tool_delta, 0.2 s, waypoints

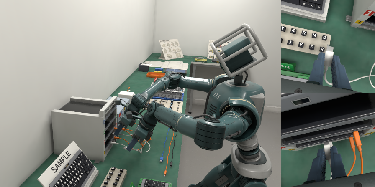R -97 613 1213, -51 86 10, 19 0 98, 11. L -24 576 1007, -49 87 10, 20 0 98, 15. Base. Camera 1544, 1 31 95, 100 -4 0

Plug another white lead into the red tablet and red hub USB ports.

R507502504500500500489 L500501500500500499485 B501500500
